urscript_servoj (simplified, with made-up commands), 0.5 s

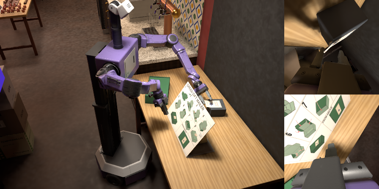R joints 114 36 49 132 -97 -81 142, 426 -143 144, 43 -13 -89, -29 -96 0, 0. L joints 86 37 55 79 81 -14 -29, 668 121 101, 64 -63 -43, 70 26 67, 47. Torso joints 810. Base. Camera 712 -1333 1279, -28 73 -62, 94 33 -3
right: servoj([1.9917, 0.6237, 0.8558, 2.2983, -1.6859, -1.4155, 2.4864])
right: rq_move(255)
left: servoj([1.5035, 0.6539, 0.9533, 1.3722, 1.4191, -0.2524, -0.5034])
left: rq_move(127)
set_torso([0.810])
set_base([0.000, 0.000, 0.0000])

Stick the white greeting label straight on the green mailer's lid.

right: servoj([1.9900, 0.6239, 0.8561, 2.2935, -1.6853, -1.4127, 2.4807])
left: servoj([1.5070, 0.6441, 0.9426, 1.3587, 1.4083, -0.2624, -0.4784])
left: rq_move(255)
set_base([0.000, 0.000, 0.0002])
